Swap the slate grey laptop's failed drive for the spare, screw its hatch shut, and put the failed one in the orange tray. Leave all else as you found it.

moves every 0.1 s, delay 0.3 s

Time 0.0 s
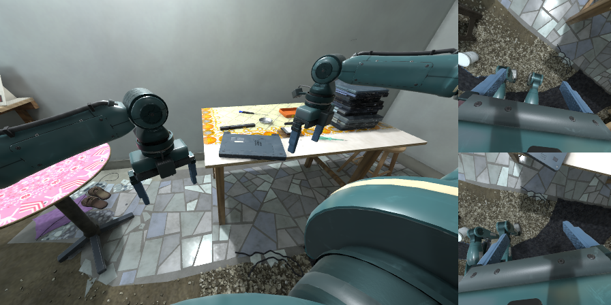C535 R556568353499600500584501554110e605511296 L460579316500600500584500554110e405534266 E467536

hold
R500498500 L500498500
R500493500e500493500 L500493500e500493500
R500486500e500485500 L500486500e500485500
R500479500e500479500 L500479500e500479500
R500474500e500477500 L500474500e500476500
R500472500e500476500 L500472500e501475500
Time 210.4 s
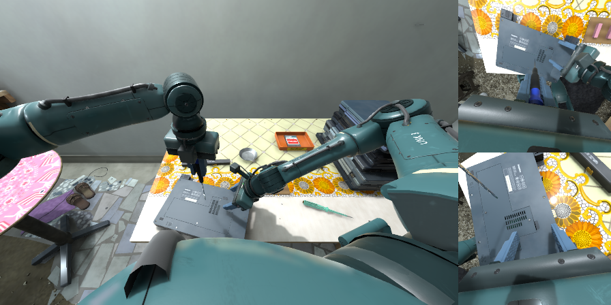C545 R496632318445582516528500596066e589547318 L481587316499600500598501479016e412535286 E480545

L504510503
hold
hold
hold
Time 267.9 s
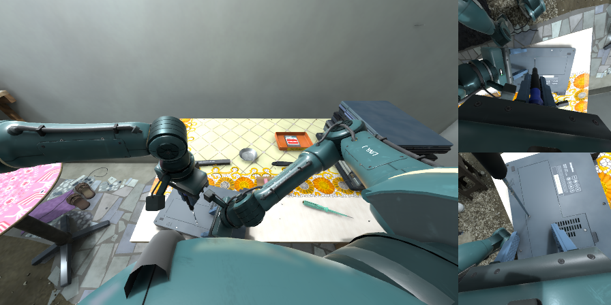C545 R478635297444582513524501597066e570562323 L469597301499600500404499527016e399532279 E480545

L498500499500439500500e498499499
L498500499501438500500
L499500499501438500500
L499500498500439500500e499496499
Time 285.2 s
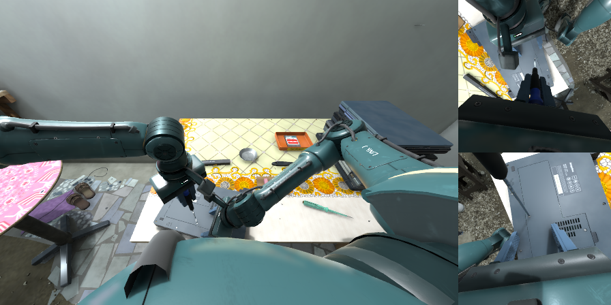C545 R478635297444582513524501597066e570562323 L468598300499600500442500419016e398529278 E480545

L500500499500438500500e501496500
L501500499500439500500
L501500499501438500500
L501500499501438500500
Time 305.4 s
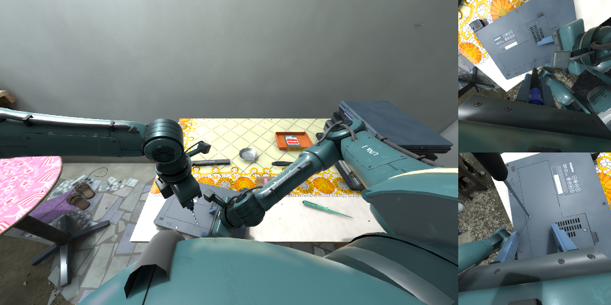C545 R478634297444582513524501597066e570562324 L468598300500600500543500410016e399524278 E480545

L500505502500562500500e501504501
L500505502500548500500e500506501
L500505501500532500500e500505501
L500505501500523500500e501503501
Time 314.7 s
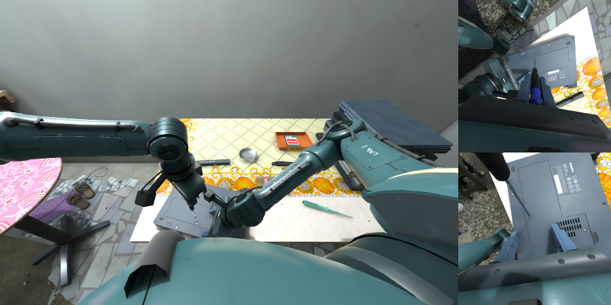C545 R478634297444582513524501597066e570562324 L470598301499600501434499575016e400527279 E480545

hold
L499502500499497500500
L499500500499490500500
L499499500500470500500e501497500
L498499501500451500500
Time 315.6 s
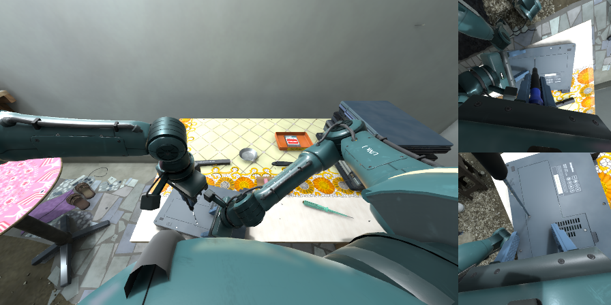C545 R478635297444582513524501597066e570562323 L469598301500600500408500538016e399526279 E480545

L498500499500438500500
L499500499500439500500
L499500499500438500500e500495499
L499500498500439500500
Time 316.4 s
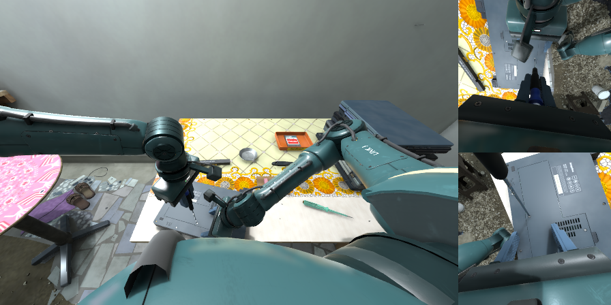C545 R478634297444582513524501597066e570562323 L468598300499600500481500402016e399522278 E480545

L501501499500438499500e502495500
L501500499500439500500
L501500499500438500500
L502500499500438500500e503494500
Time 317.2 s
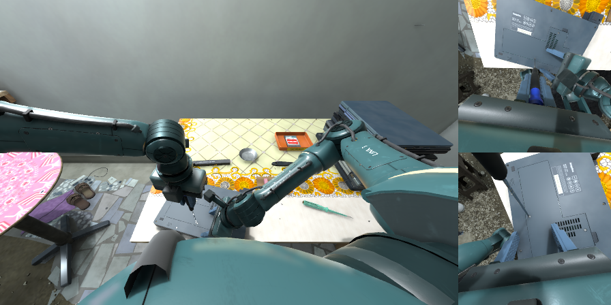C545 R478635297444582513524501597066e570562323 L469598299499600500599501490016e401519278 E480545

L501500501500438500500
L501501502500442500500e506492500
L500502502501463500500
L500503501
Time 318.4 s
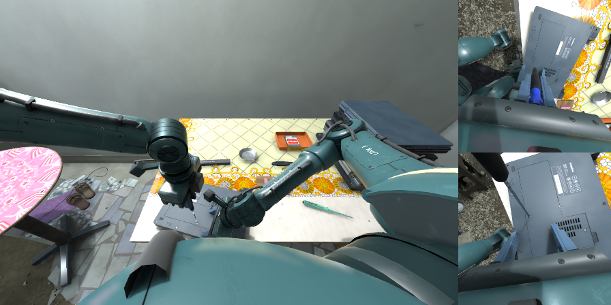C545 R478634297444582513524501597066e570562323 L470598300500600500534500594016e404514278 E480545

L498505499499564501500e497509501
L497505499499563501500e495509500
L497505499499563500500e496509500
L497505500499561500500e496509500
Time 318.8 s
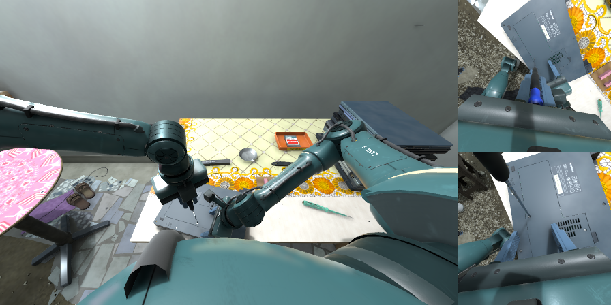C545 R478635297444582513524501597066e570562324 L470598299500600501590500543016e403516278 E480545

L498505500499547501500
L498505500499533501500
L498505500499524500500
L498505500499522500500
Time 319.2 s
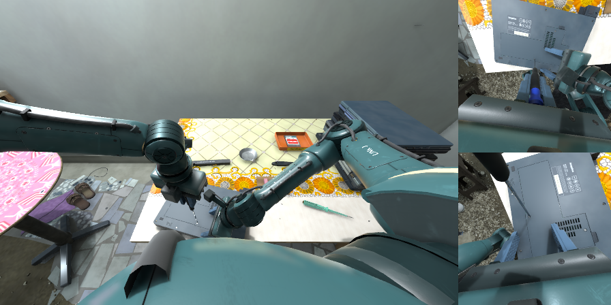C545 R478634297444582513524501597066e570562324 L469598299500600501592500461016e401518278 E480545

L499505500499522500500
L499505500499525501500
L498505500499538501500e500503501
L498505501499551500500e500505501
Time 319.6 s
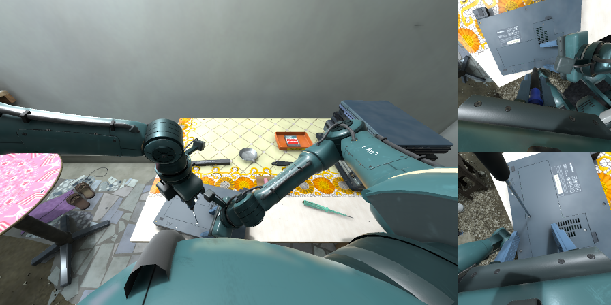C545 R478634297444582513524501597066e570562324 L469598300500600500571500429016e400520278 E480545

L498505501499545500500e500505501
L499505501500532500500
L499505500500524501500
L499505500500522501500
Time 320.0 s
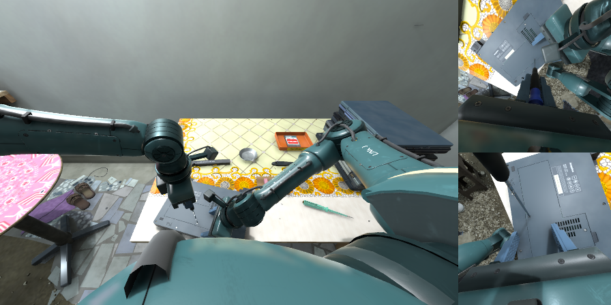C545 R478635297444582513524501597066e570562323 L468598300500600500521500402016e400521278 E480545

L499505500500522500500
L498505501499525500500
L499505501499538501500e500503501
L500505501499553501500e502504502
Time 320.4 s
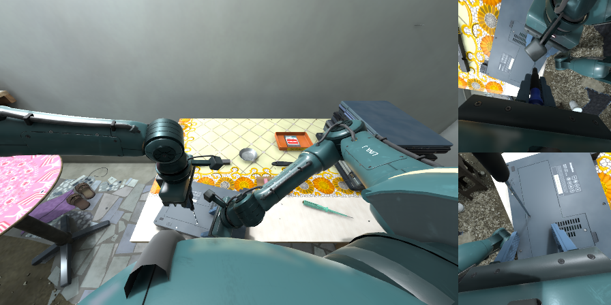C545 R478635297444582513524501597066e570562323 L468598300500600501493501400016e400522278 E480545

L500505501500562501500e502505502
L500505501500563500500e500506501
L500505501499564500500e499507501
L501505500499561500500e501507502
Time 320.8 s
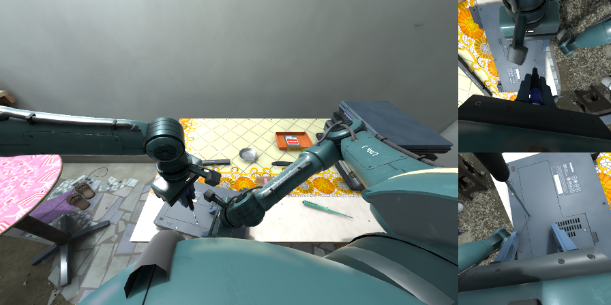C545 R478634297444582513524501597066e570562324 L469598301499600500438500421016e400523278 E480545

L501505500500547500500e500505501
L500505499500532500500
L500505500500524500500
L500505500500522500500
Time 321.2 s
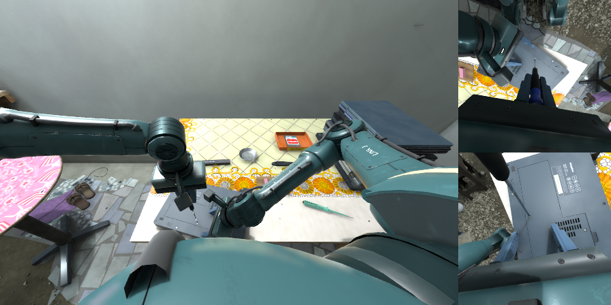C545 R478635297444582513524501597066e570562323 L469598301500600500400500501016e400525279 E480545

L500505500499521500500
L500505500499524500500
L500505499500539500500e501503501
L500505498500550500500e502501501
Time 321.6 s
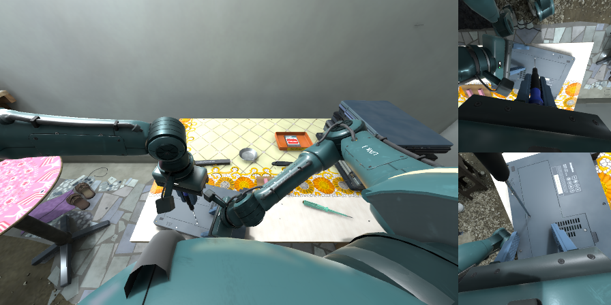C545 R478634297444582513524501597066e570562324 L469598301500600500404500529016e400525279 E480545

L500505499500537500500e502502501
Le501505501
hold
hold
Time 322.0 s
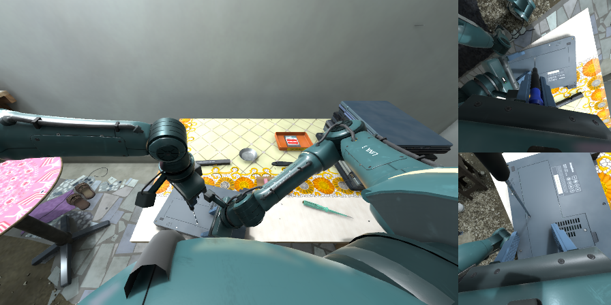C545 R478635297444582513524501597066e570562324 L470598301500600501435499576016e400525279 E480545

L499502500500497500500
L499500500500490500500
L498499500500471500500
L498499500500451500500e500496499
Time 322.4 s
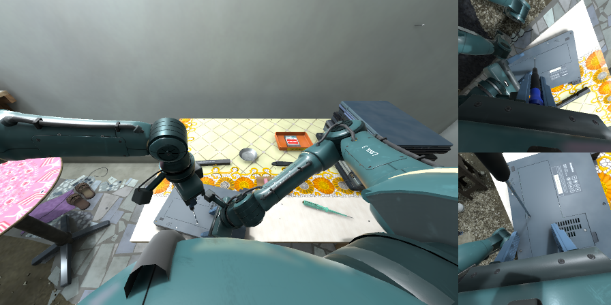C545 R478635297444582513524501597066e570562323 L470598301500600500437500577016e400526279 E480545

L498500501500441500500
L498500501500439500500
L498500500500438500500e499496499
L498500500500438500500
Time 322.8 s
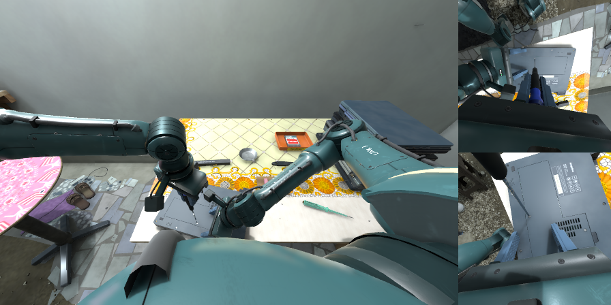C545 R478634297444582513524501597066e570562323 L469597301500600500404500527016e400525278 E480545

L498500499500439500500e501493499
L498500499500439500500
L499500498501439500500
L499500499501438500500e501494499
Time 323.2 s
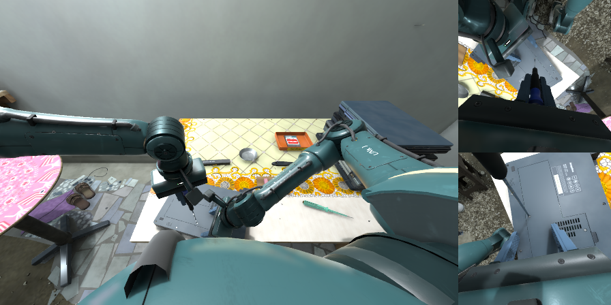C545 R478634297444582513524501597066e570562323 L468598301500600500418500442016e400523278 E480545

L500500499500438500500
L500500498500438500500
L500501498500438500500e502494500
L501500498500438500500
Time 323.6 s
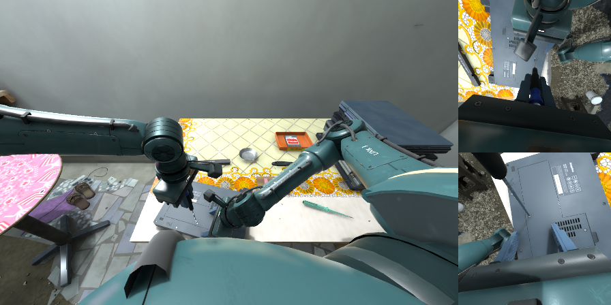C545 R478634297444582513524501597066e570562323 L468597300499600501481500402016e400521278 E480545

L501500499500439499500
L501501499501439499500e503492499
L501500500501438500500
L502499500500438500500
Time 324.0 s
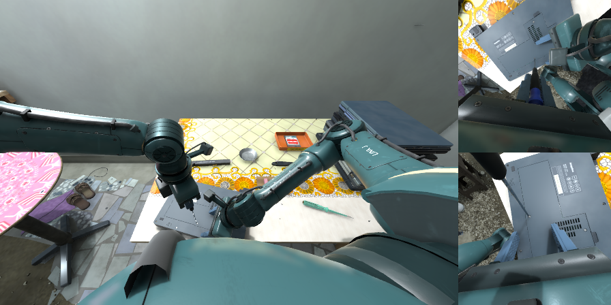C545 R478635297444582513524501597066e570562323 L468598299499600500564500423016e401519278 E480545

L502500500500438500500e505493501
L502501500500438500500
L502500501500439500500
L502500502501438499500e505491499
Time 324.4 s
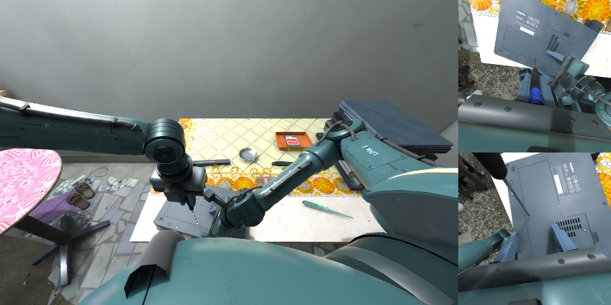C545 R478635297444582513524501597066e570562323 L469598299499600500599501512016e403516278 E480545

L501500502501438499500
L501500501500442500500
L500502501500463500500
L500504501500485500500
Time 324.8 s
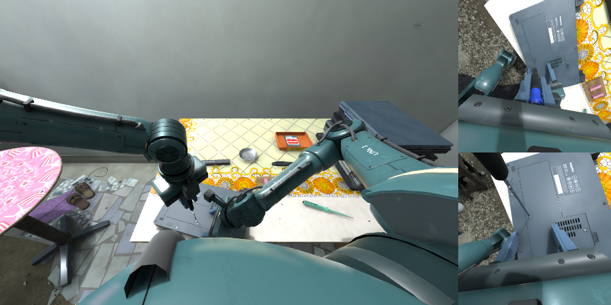C545 R478634297444582513524501597066e570562323 L470598299500600500563500578016e404513278 E480545

hold
hold
L499504499500525500500e500503501
L499505499500550500500e497506501
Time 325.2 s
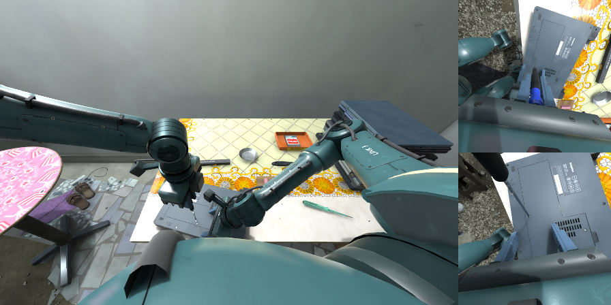C545 R478634297444582513524501597066e570562324 L470598300499600500523500597016e406511278 E480545

L498505499500562500500e495510501
L498505499499563500500e494511501
L497505499499564500500e493511500
L498505499499561500500e496511501
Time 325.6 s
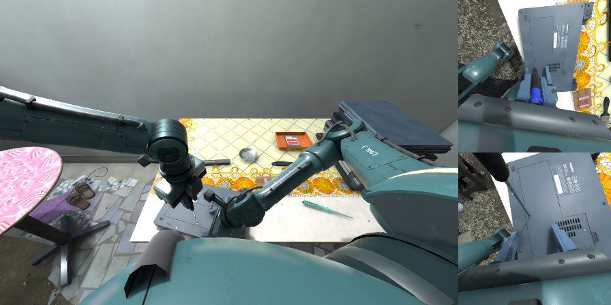C545 R478635298444582513524501597066e570562324 L470598300499600500562500578016e405512278 E480545

L498505499499547500500e498508501
L498505499499532500500
L498505499500524500500
L499505500499522500500
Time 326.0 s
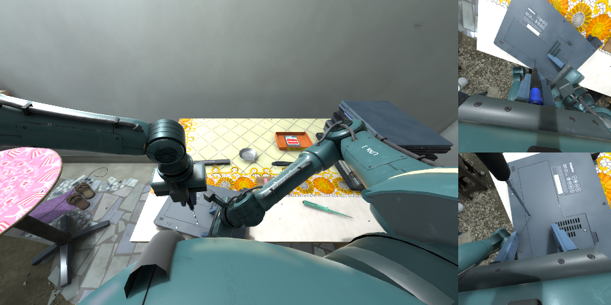C545 R478634297444582513524501597066e570562324 L469598299500600500600500504016e403515278 E480545

L499505500499521501500
L499505500499524501500
L498505500500539500500
L497505500499554500500e497507500
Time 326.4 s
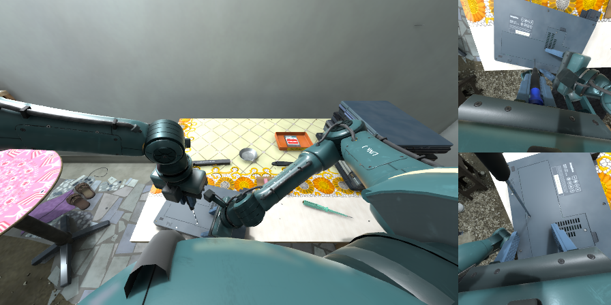C545 R478634297444582513524501597066e570562324 L469598300500600500596500471016e402517278 E480545

L498505501499561501500e499506501
L498505501499563501500e498507501
L498505502499564501500e500508502
L498505502499564500500e499507501
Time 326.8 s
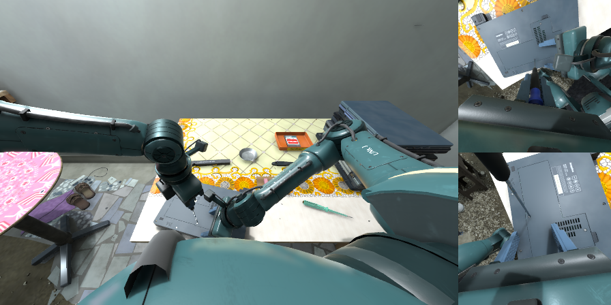C545 R478634297444582513524501597066e570562323 L469598300500600501563500422016e401519278 E480545

L499505502499564500500e499507501
L500505501500562500500
L500505501500548501500
L500505500500532501500
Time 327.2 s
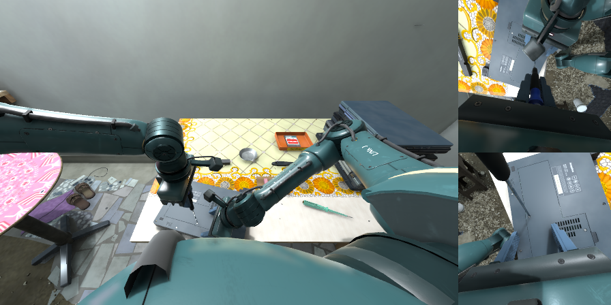C545 R478634297444582513524501597066e570562324 L468598301500600500479500402016e400520278 E480545

L500505500500524500500
L499505500500522500500
L499505500499522500500
L500505500499524500500e501501501
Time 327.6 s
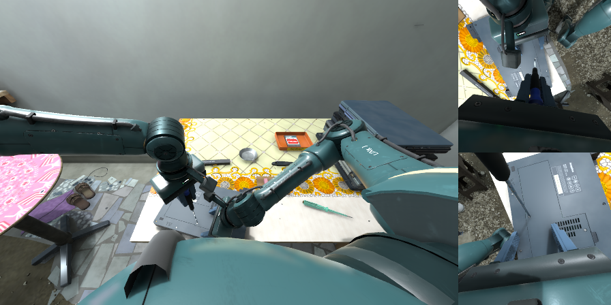C545 R478634297444582513524501597066e570562324 L469598301500600500425500434016e400523278 E480545

L500505500500538501500e503502502
L501505500500553501500e502504502
L501505500499562501500e500508502
L501505500499564500500e502506502
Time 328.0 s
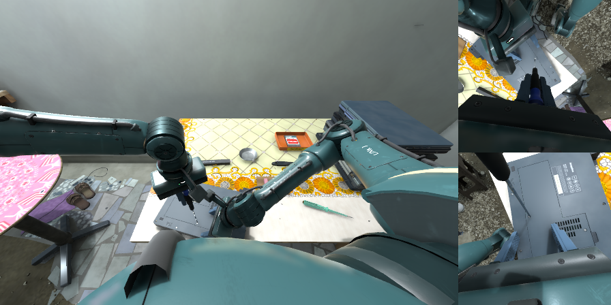C545 R478635297444582513524501597066e570562323 L469598301500600500409500459016e400523278 E480545

L501505499499564500500e500505501
L501505499499560500500e500505501
L500505499500539500500
L500505499500517500500
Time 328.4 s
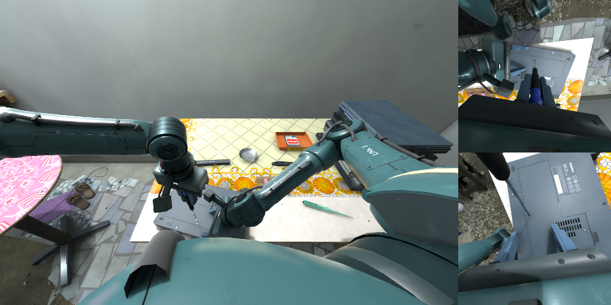C545 R478634297444582513524501597066e570562323 L470598301499600500410499543016e400524279 E480545

hold
hold
L499502500499497500500
L499500500500489500500
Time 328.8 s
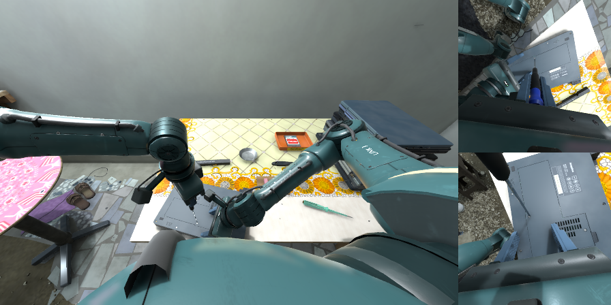C545 R478634297444582513524501597066e570562324 L470598301499600501437499578016e400525279 E480545

L499499500500470500500
L498499501500451500500e499496499
L498500501500441500500
L498500501500439500500
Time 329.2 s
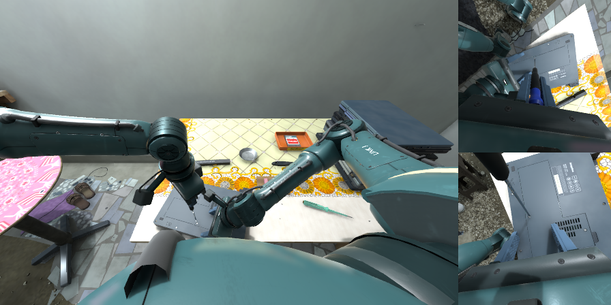C545 R478634297444582513524501597066e570562323 L470598301499600500429499570016e400525279 E480545

L498500500501438500500e500495499
L498500500501438500500
L498500499500438500500e499492498
L498500499500439499500
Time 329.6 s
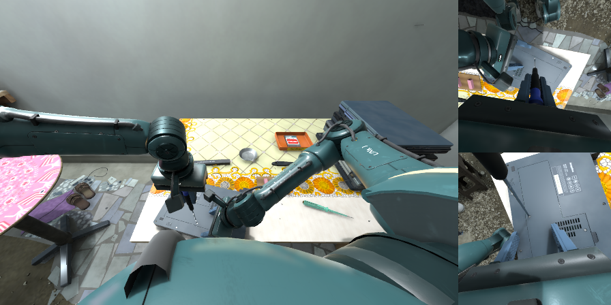C545 R478635297444582513524501597066e570562323 L469598301499600500401499484016e400523278 E480545

L499500499501438500500
L499501498500438500500e501494499
L500501498500438500500
L500500499500439500500
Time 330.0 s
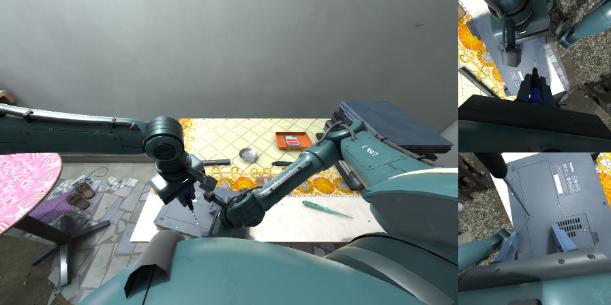C545 R478635297444582513524501597066e570562323 L468598301500600500441500419016e400521278 E480545

L501500498500438500500e503493500
L501500498500438500500
L501500499501439500500
L501500499501439500500e504493500
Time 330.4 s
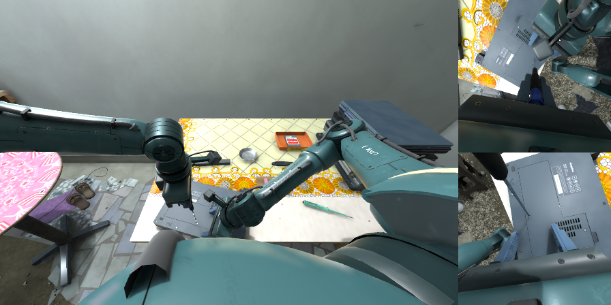C545 R478634297444582513524501597066e570562323 L468598300499600500536500407016e401518278 E480545

L502500499500439499500
L502500500500438499500e506491500
L502500501500438500500
L502500501500439500500
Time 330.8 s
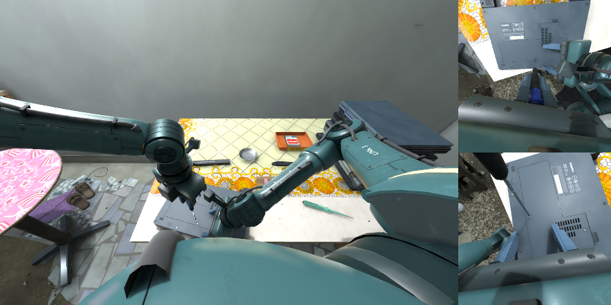C545 R478635297444582513524501597066e570562323 L469598299499600500595501468016e402516278 E480545

L501500501501438500500e507491500
L501500501501438500500
L501500501501438500500e507488499
L501500502500443499500
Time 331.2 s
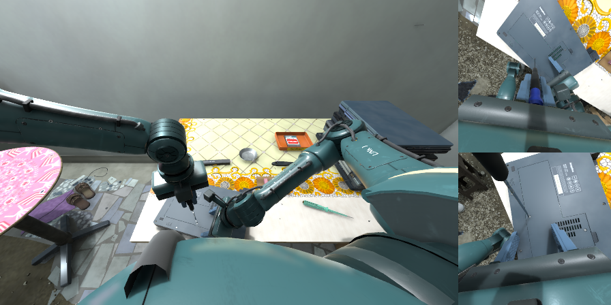C545 R478635297444582513524501597066e570562323 L470598299499600500585501553016e405512278 E480545

L501502502500462499500
L500504501
hold
L499503500500500500500
